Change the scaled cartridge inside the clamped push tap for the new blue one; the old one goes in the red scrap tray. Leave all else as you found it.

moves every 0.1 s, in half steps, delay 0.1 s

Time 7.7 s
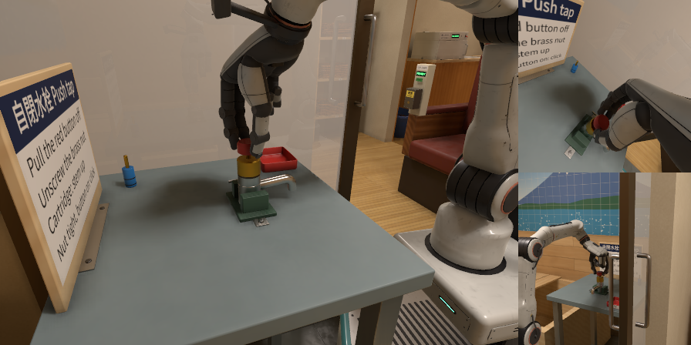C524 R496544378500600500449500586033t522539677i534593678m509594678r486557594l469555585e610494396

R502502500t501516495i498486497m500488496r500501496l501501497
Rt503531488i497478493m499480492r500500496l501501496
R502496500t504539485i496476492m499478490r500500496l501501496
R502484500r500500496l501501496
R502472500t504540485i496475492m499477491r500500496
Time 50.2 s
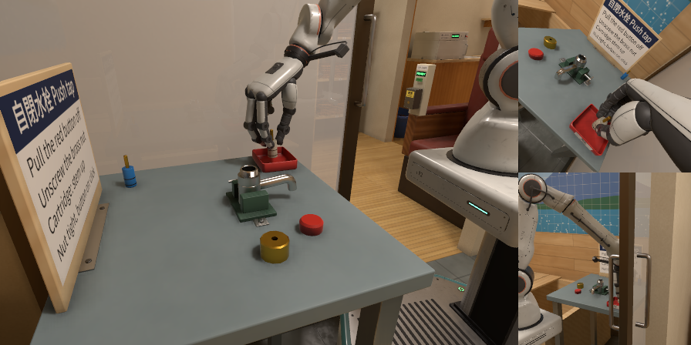C524 R508561432500600500414500449013t521550676i534583678m509586678r486561579l469560572e606436414

R502518500t501511497i499495498m500494498
R502510500t500499500i499500500m500500501
Ri500501500m500501500
Rt500499500i500502500m500502500
R500502500t500499500i500502500m500502499
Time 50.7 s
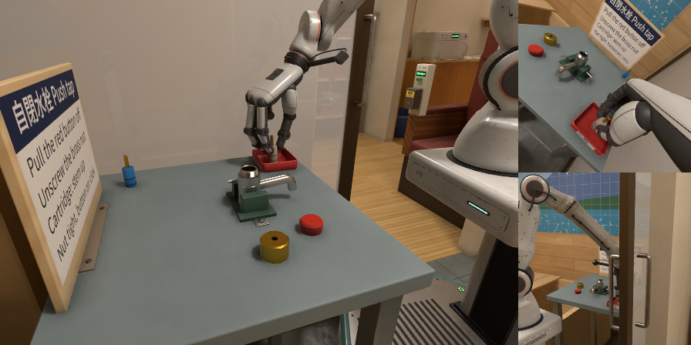C524 R508563432500600500414500449017t521548677i534585678m509588678r486561579l469560572e605436415

Rt500497500i500503500m500503500
Rt500490500i500510500m500509500r500499502l500500503
Rt500490500i500510500m500509500r500497509l501497507
Rm500504500r500498507l502495507
Rl501498506
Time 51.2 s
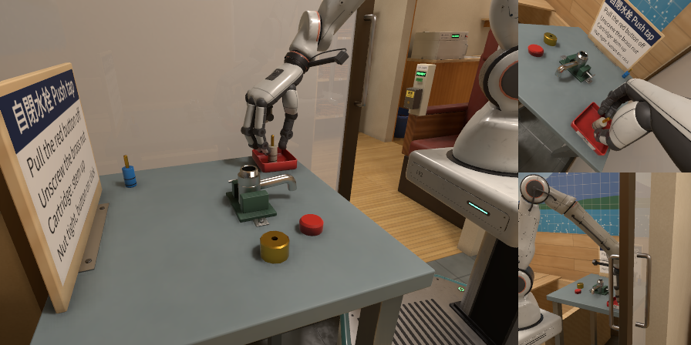C524 R508563432500600500414500449038t521537677i534596678m509597678r486558587l470556579e605436415

R500492500r500498505l500500504
R500466500l500500504
R498438500r500499504
R492420497498504500500r500500503
R473424488498512498500r500501502l501500501
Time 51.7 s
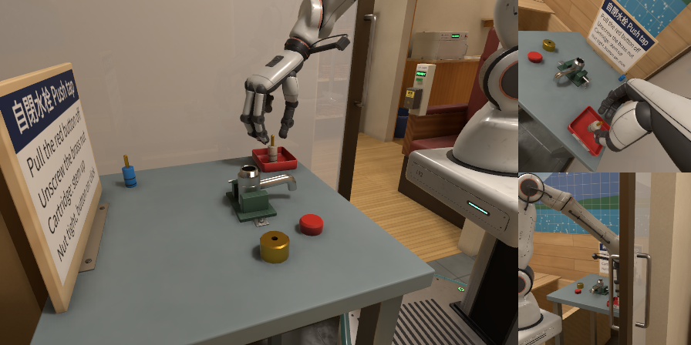C524 R508551432499600500413499450038t521537677i534596678m509596678r486556592l469556584e611434411

R438456475500526498500
R411486465500538500500
R407502463500540500500
R411502465502538502500
R421502468502534502500
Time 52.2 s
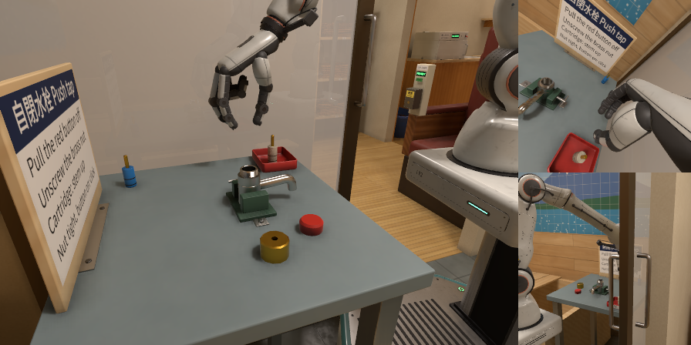C524 R484545423502600500402501483039t521537677i534597678m509596678r486557593l470556584e605436409

R427502468500532504500
R433502471500530504500
R433502471502528504500
R434502473502528502500
R434504473502528502500
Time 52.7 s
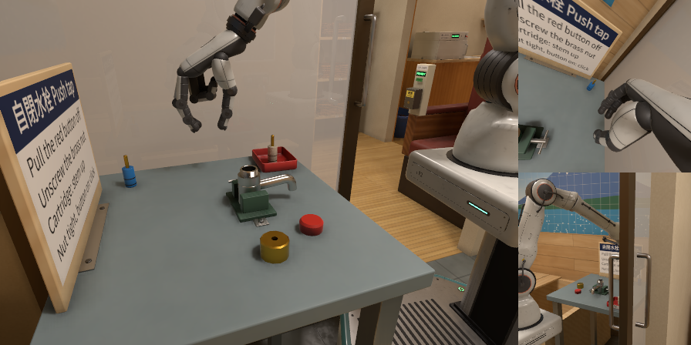C524 R468545416501600499400501508039t521537677i534597678m509596678r486557593l470556584e594439407

R427504472502530504500
R425504468500532504500
R419504466500534502500
R411504465502538500500
R405504464504542502500
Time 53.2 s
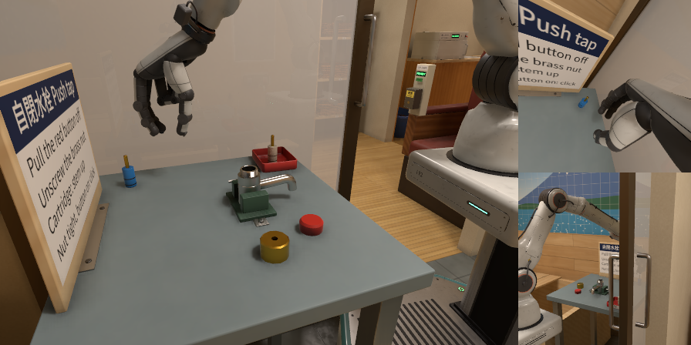C524 R446545408501600499408501539039t521537677i534597678m509596678r486557593l470556584e576448402

R407506463504540502500
R421512468502534502500
R448528478500522502500
R475536490502510502500
R494524498502504502500
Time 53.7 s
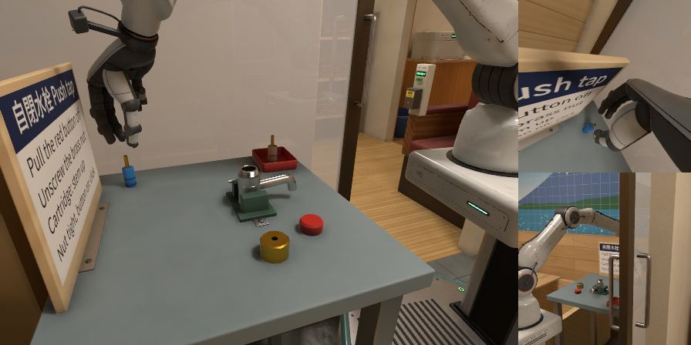C524 R429549401501600500421501562039t521537677i534597678m509596678r486557593l470556584e558465396

R500508500
hold
hold
hold
R502518502
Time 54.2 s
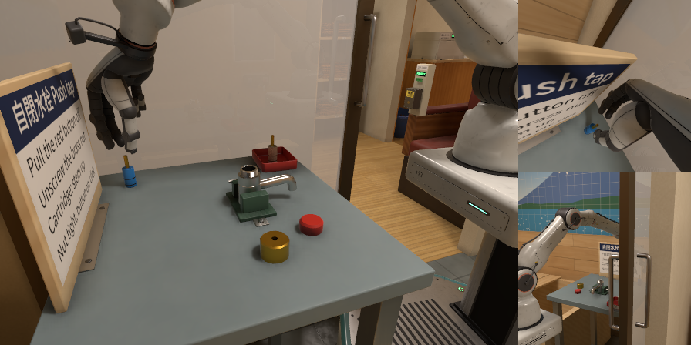C524 R429550401500600500422500562039t521537677i534597678m509596678r486557593l470556584e558465395

R500536504t501503500i500496500m500497500
R500548504i500498499m500498499
R502548502t501507499i499497499m500497499r500500498l500500498
R502544502t500500499i499500500m500499500r500500501l500499500
R502540500t500503499i500498500m500498500r500501500l501500500
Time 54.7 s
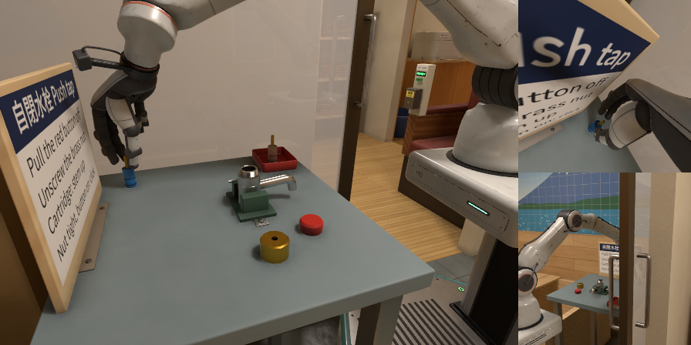C524 R428561402500600500421500562030t522542676i533593678m509593677r486557593l470555584e556468396

R502526500t500506499i500496500m500497499r500501497l501501497
Rt501509498i500495499m500496498r500500496l501501496
Rt500508498i500496499m500496499r500500496
Rt500502500i500498500m500498500r500500496l501501497
Rt500501500r500500496l501501497
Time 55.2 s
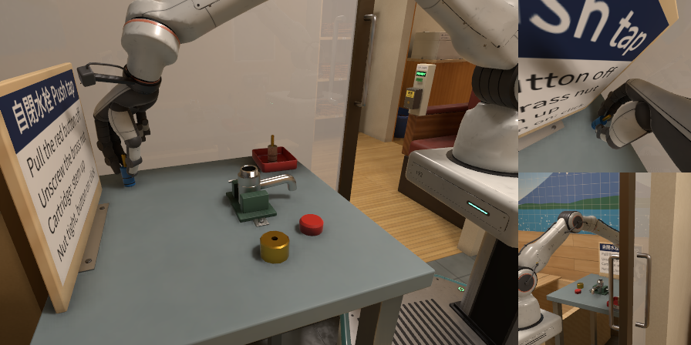C524 R428564401500600500421500562019t522549674i533589677m509588676r486557588l470557580e555469395

Rt500498501i499500500m500501501r500501496l500501497
Ri500499500m500500501r500501496l500500497
Rr499501497l500501497
Rr499502498l500501499
Rt500501500i500499500m500499500
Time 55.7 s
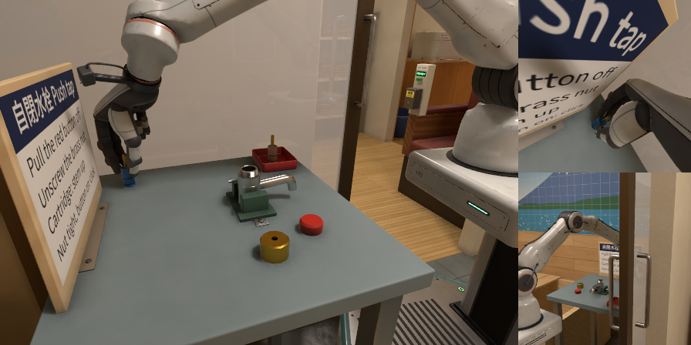C524 R428564401500600500421500562020t522547675i533588678m509589677r486559583l469558575e555468395

Rr500501500
hold
Ri500499500m500499500l501499500
Rt500501500
Rt500502500
Rt500503500i500498500m500499500
Rt500505499i500497499m500498499r499501499l500501499
Rr499501498l500501498
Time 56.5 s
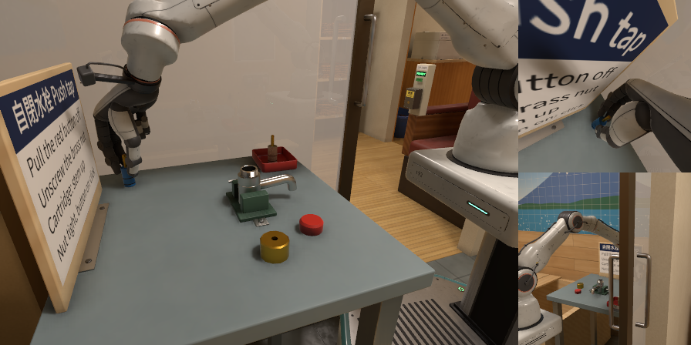C524 R428564401500600500421500562017t521548676i534587678m509587677r486560583l470558575e555468395

Rt501507498i499495499m500496499r500501497
Rt501509498i499494499r500501498l500501498
Rt501511497i499493498m500495498
Ri499494498r500501499
R502498500t502511497i499493498
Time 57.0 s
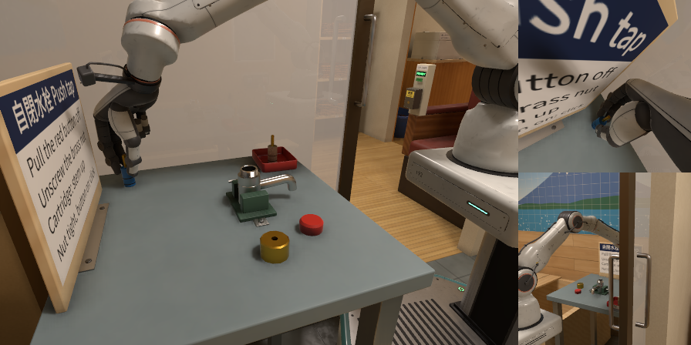C524 R428564401500600500421500562015t521549676i534586678m509585677r486561580l469560573e555468395

R504480500
R506456500500498500500
R523438492500494500500t502513497m499495499
R545436484498490500500
R566432479500486500500t502513496i498492498
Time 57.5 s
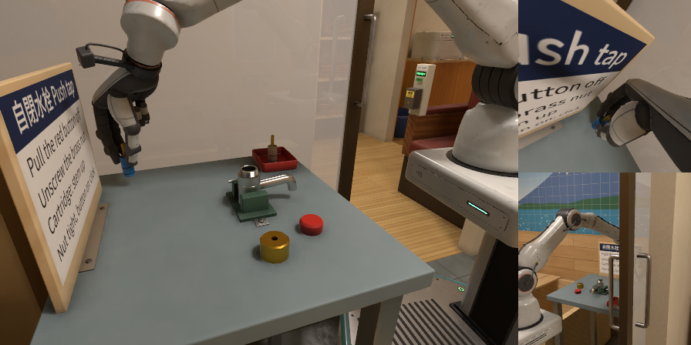C524 R433552400499600500419500559015t522550676i534586678m509585677r486561580l469560572e562460396

R578434476500482500500t502515495i498490497m500494497
R586444471500474498500t502517494i498489496m500493496
R592454469500464498500m500493497
R598466466498452498500
R602480468498444498500
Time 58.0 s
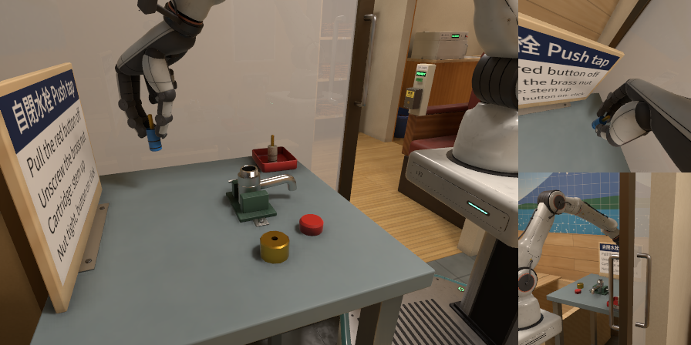C524 R454539392499600501407498537014t521550676i534586678m509584677r486561580l469560572e587442398

R592492470498446496500
R576498476498452496500
R566502479498454496500
R566502479498456498500
R566500479498458498500
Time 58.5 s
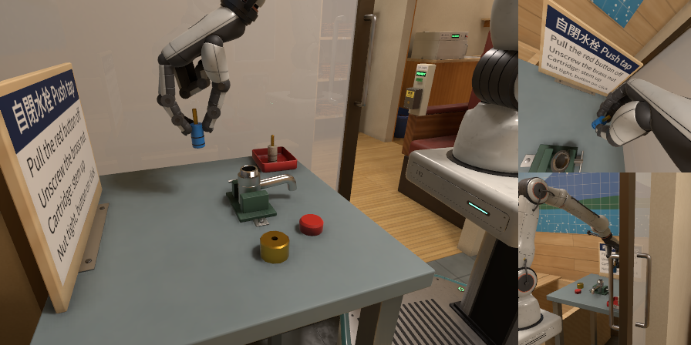C524 R478537384499600501401499487014t521550676i534586678m509585677r486561580l469560572e606435401

R563500481498458498500
R563504479498456498500
R564510479498456498500
R549520484498468496500
R525534492498482496500
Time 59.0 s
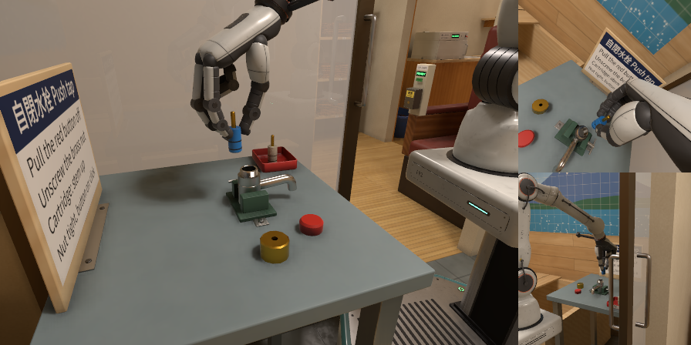C524 R493538379498600501412499453014t521550676i534586678m509585677r486561580l469560572e615434403

R508534497
hold
hold
hold
hold
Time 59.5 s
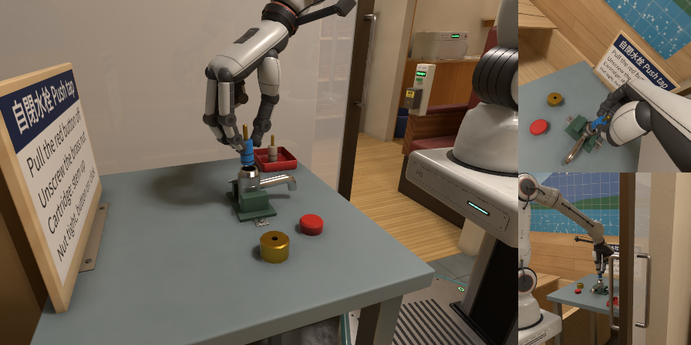C524 R495542378500600500414500449014t521550676i534586678m509585677r486561580l469560572e613434403

R506506504498500502500
R508512505496500504500
R506516505496500504500
R502520502
hold
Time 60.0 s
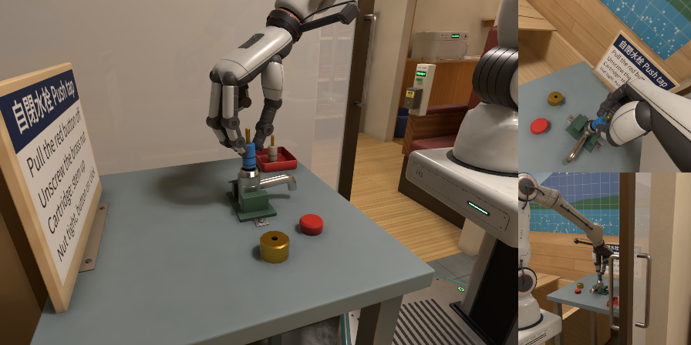C524 R496546379498600498414497449014t521550676i534586678m509585677r486561580l469560572e613434403

R502506500
Rt503514495i498490497m500495498
Rt503511497i498492498m500497499
R500504500t502510497i498493498
R500516500t502508498i499494498m500498500
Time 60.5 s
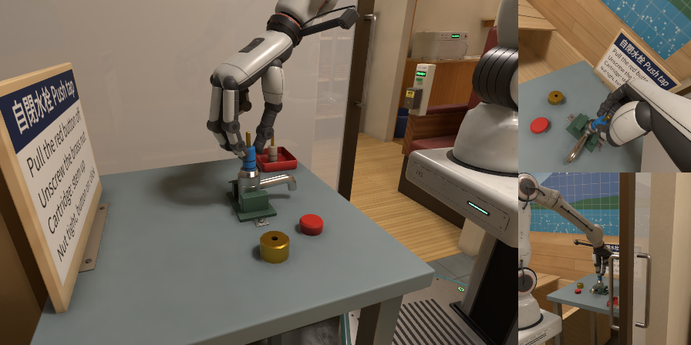C524 R496546379498600498414497449015t522550676i534587678m509585677r486561580l469560572e613434403

R502528500t501507498m500499500
R502530500t501506499
R502524500t501504499i499496499m500499500
R500514500t501502500i500499500m500499500
Rt501500500i500501500m500501500
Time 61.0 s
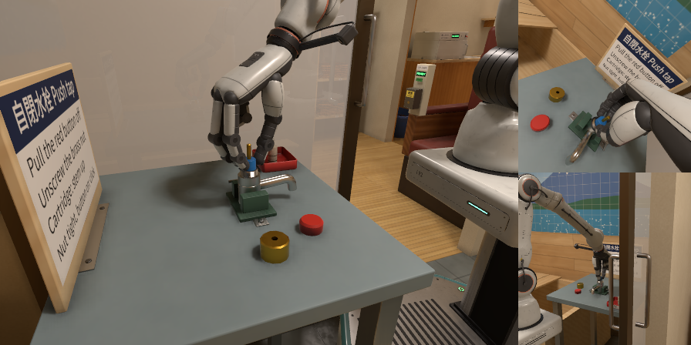C524 R496552379498600498414497449016t522548676i534587678m509585678r486561580l469560572e610434403

Rt500499500i500501500m500502500
Rt500499499i500502500m500503500
Rt500498499i500503500m500503500
Rt500496500i500504500m500505500
Rt500497500i500502500
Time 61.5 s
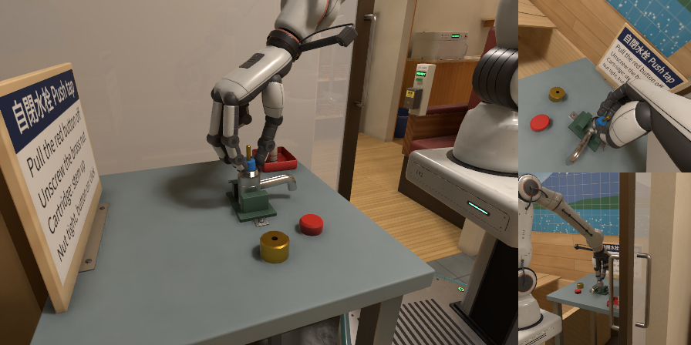C524 R496552379498600498414497449023t522546676i534591678m509589677r486561580l469560572e610434403

Rt500497500r500499502l500499502
Rr500500505l501497507
Rt500498501r500498505l501498505
Rr500497509l502497505
Rl501498504
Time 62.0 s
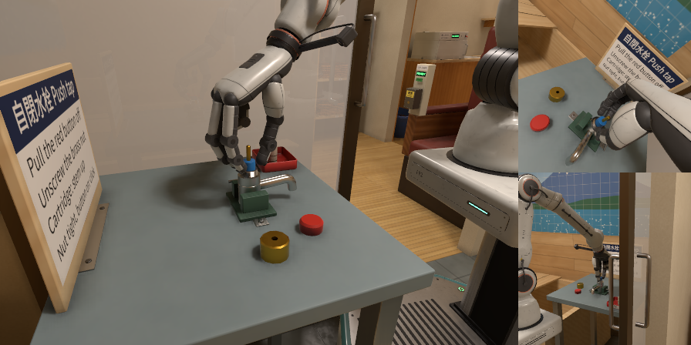C524 R496552379498600498414497449028t521542677i534591678m509591677r486558589l470556579e610434403

Rr500499507l501498504
Rr500500503
R502498502t500497500i500502500m500503501r500500502l500500502
R502478502t500492500i500508500m500508501l500501502
R500454500502500498500t500487500i500513500m500513500
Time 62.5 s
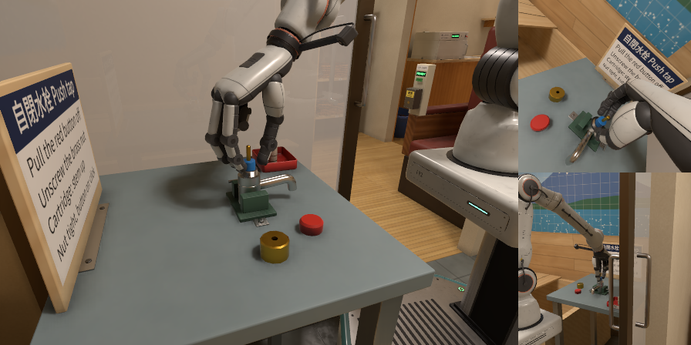C524 R496548379498600498414497449039t521536677i534597678m509597678r486557593l470555584e611434403

R498430496t500486500i500514500m500513500
R501424490m500509500
R509446461500504498500
R518476430502508498500
R523498410502510498500
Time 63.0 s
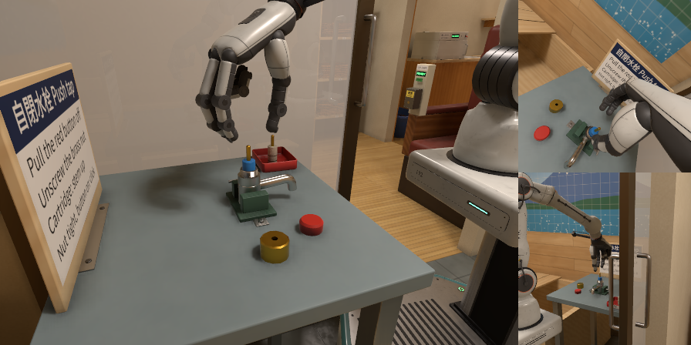C524 R498535371499600499413499452062t521525677i534608678m509608678r486557593l470555584e620433402

R523508408500510500500
R524516406500510500500
R525522410500510500500
R522538420498508500500
R517558438498508500500
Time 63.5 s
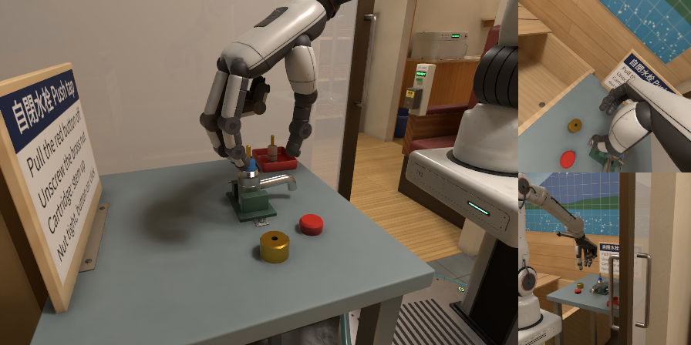C524 R504541345500600501408500460063t521525677i534608678m509608678r486557593l470555584e619433400

R511576463498508498500
R507586483498506500500
R502576498
R502558502498502500500
R500530504
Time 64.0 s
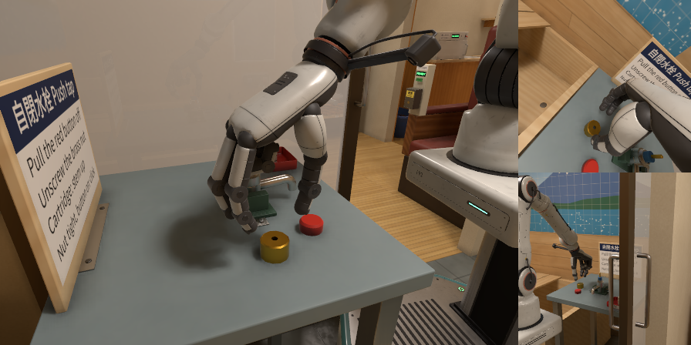C524 R505559341500600500407500464063t521525677i534608678m509608678r486557593l470555584e609435395

hold
R500502502
hold
hold
R500522504t500507500i500495500m500495500
R498540506
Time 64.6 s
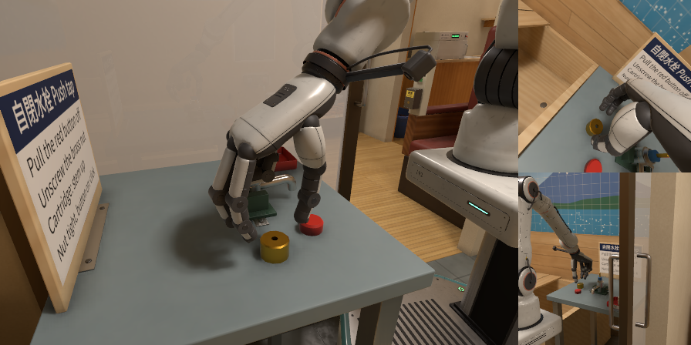C524 R505561341500600500407500464060t521526677i534607678m509607678r486557593l470555584e608435394

R498550506t500506500i500494500m500495500
R500544502t500503499i499498499m500498499
R502528500t501512498i499494499m500494498r500500497l501501498
Rt500502500i500498500m500498500r499500500l501500500
Rt500509498i500495499m500496499r500500498l500500498
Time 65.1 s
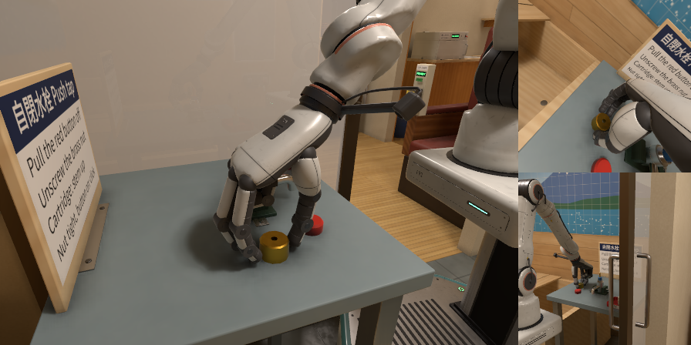C524 R505570342500600500407500464041t522537676i534599678m509600677r486557592l470556584e602437392

R500500502t501516496i499491498m500492498r500500496l500500496
Rt502527492i498485497m500486496l501501496
Rr500500496l501501496
Rt502525493i499485497m499487496r500501496l501501497
Rr500501496l500501497
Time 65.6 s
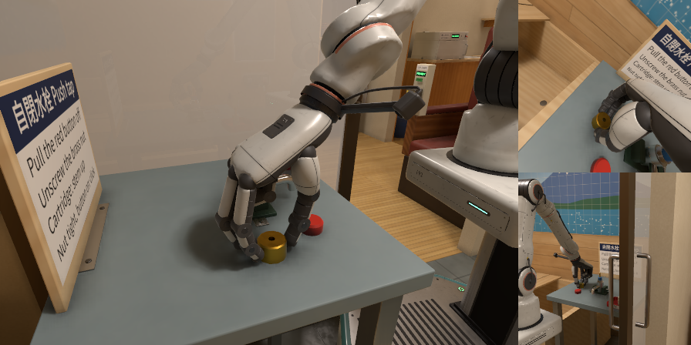C524 R505570342500600500407500464035t522540675i533597678m509596677r486557586l470557578e602437392

Rt502526492r500501496l500501497
Rr499501496l500501497
R500498500
R500478500r499501497l500501498
R500452500t502523494i498487497m500490497r500502498l500501498
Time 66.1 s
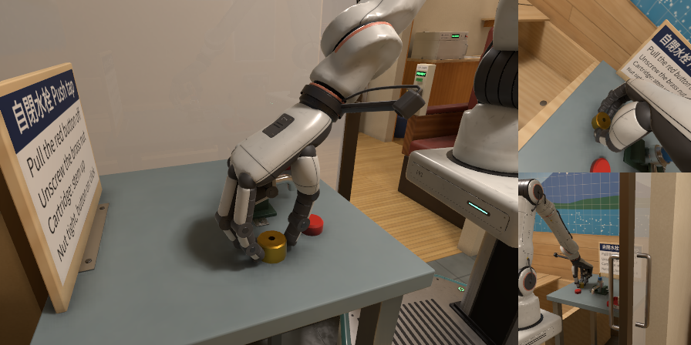C524 R505568342500600500407500464035t521540675i534597678m508596677r486559581l469559574e604436392

R500428500500498500500t502518496i498489498m501492498r500502498
R500414500500496500500t502518495r500502499
R500408500t502522494i498488497m500490497
R498408504500496500500t503525492i498486496m499488496
R493416519500494498500t503526492i498485496
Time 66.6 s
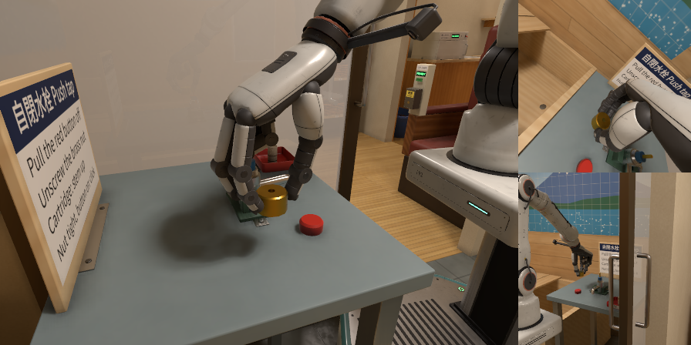C524 R505545342499600500408499462035t521540676i534596678m508596677r486561579l469559572e616434399

R489424539500494498500
R483452566500492498500
R477478588500490500500
R472498599500490500500
R472502601500490500500
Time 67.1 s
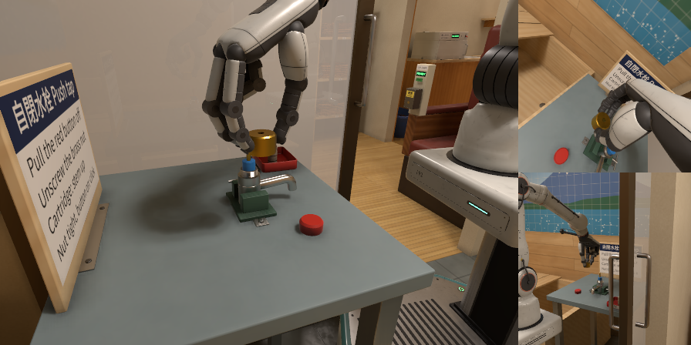C524 R500533361499600499411499454035t522540676i534596678m508596677r486561579l469559572e621433402

R475506592502492500500
R479510582502492500500
R488524553
R494538527502498500500
R499546508
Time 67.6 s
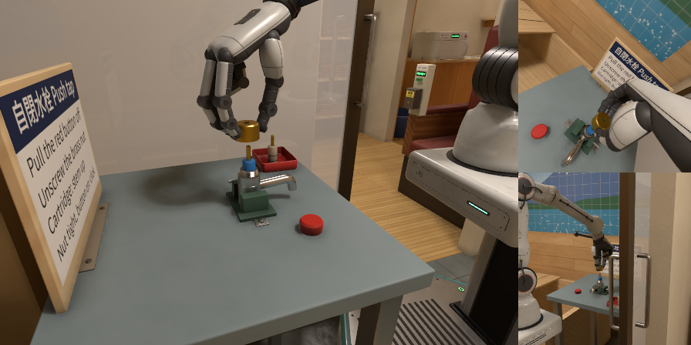C524 R495538378500600499414499449035t522540676i534596678m508596677r486561579l469559572e615434403

R502542504
R502526500
R500508500
hold
hold
R504508500
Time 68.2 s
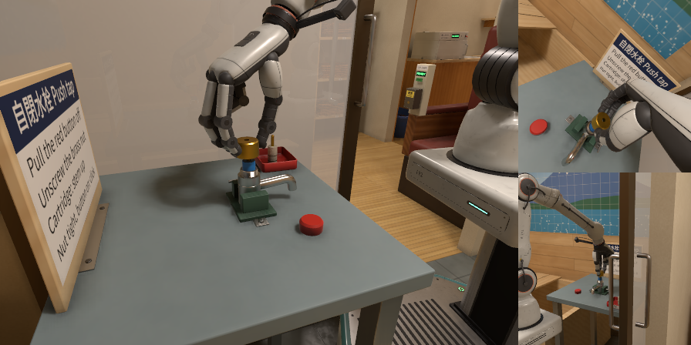C524 R495543378500600500414500449035t522540676i534596678m508596677r486561579l469559572e613434403

R506514502
R504518502
R502518502
hold
R500504500
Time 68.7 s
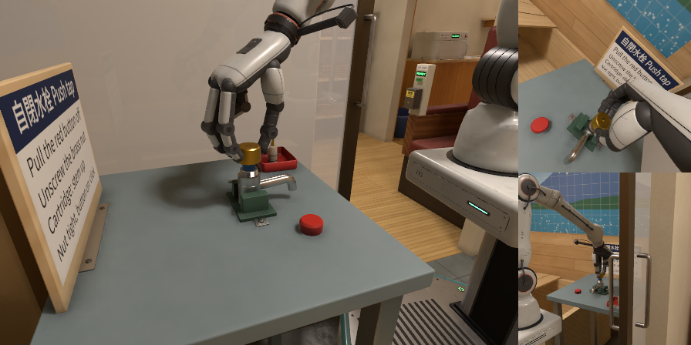C524 R496547379500600500414500449035t522540676i534596678m508596677r486561579l469559572e612434403

hold
hold
R500510500
R500518502
R500522502
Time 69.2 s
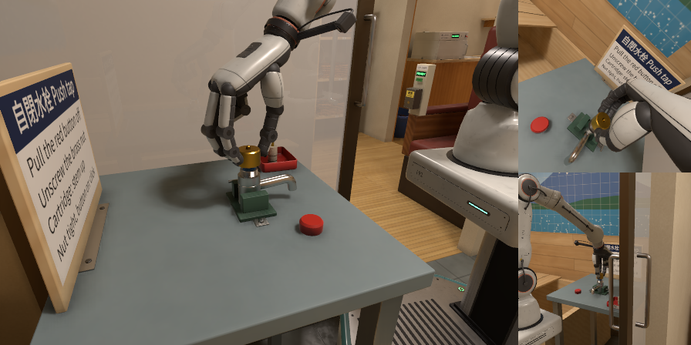C524 R495550379500600500414500449035t521540676i534596678m508596677r486561579l469559572e611434403

R500518502
R502512500500512500500
R502506500500524500500t504527492i497486496
R502506500502530500500
R502506498502530500500
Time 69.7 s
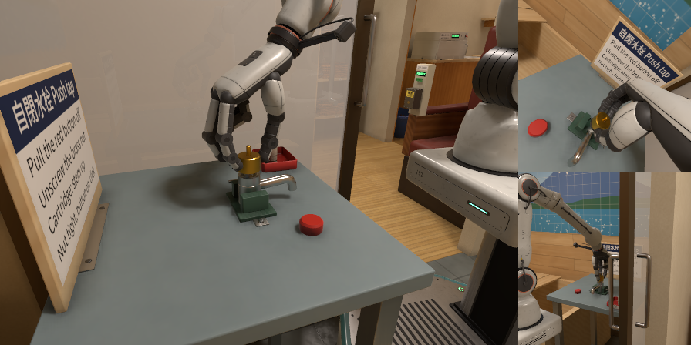C524 R496551379500600500406500465035t522540676i533596678m508595677r486561579l469559572e612434402

R502506498500528500500
R502506498500526500500
R502506498502526500500
R502506498502526498500
R502506498500526498500
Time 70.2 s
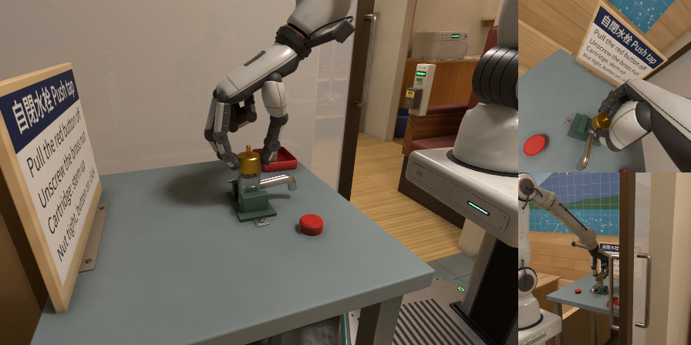C524 R496551379500600499401500489035t521540676i533596678m508595677r486561579l469559572e615434402

R502506498500526500500
R504506498502528500500
R504508498502532498500
R502508498502538498500
R502508498502544498500
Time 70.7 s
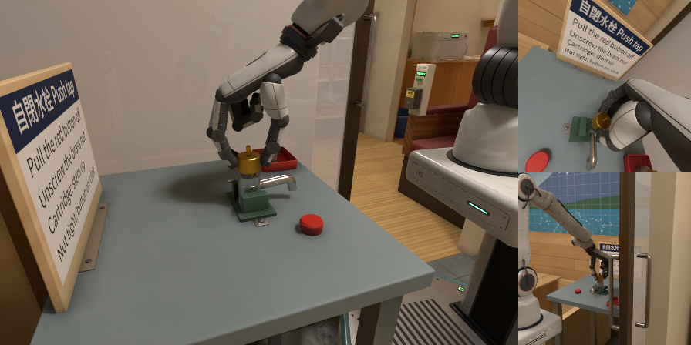C524 R496551379500600499401500516035t521540676i533596678m508596677r486561579l469559572e615434400

R502508498502550498500
R502506498502560500500
R502506498502572500500
R502506496502586498500
R500506496502594498500
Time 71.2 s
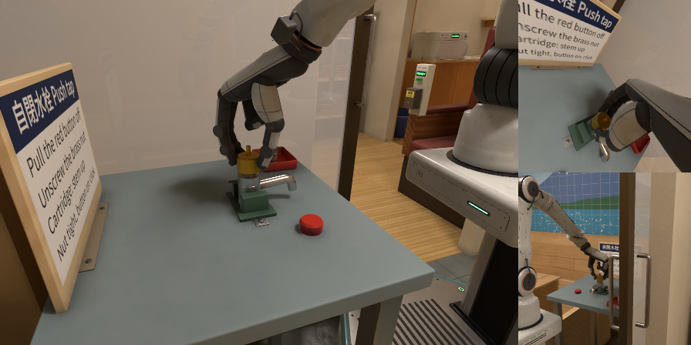C524 R496551378499600499429500570035t522540676i533596678m508595677r486561579l469559572e605436394

R500506498502600498500
R500506498502602498500
R498506498502604496500
R498506500500606496500
R498506500500608498500
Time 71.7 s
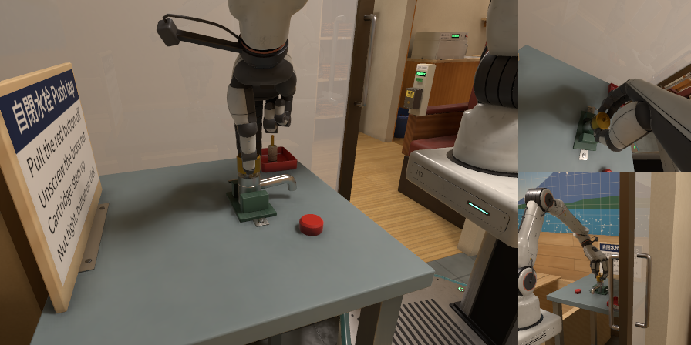C524 R495551378499600500518500598035t522540676i533596678m508595677r486561579l469559572e582447383

R498506502500602498500
R498506502500586498500
R498506502500564498500t502518496i498490498m501493498
R500504502500532498500t501504499i500498499m500498499
R502504502498510498500t500499500i500501500m500501500
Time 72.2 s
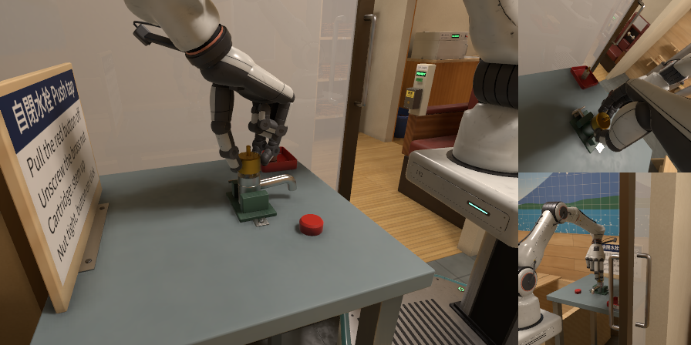C524 R495551378500600500576500565037t522539676i534597678m508596677r486561579l469559572e567458383

R502506504t501499500i500502500
R502506504t500499500i500502500m500502500
Rt501499500i500503500m500503500
R502502502t500495500i500504500m500505500r500499502l500499502
Rt500493500r500495505l501496504
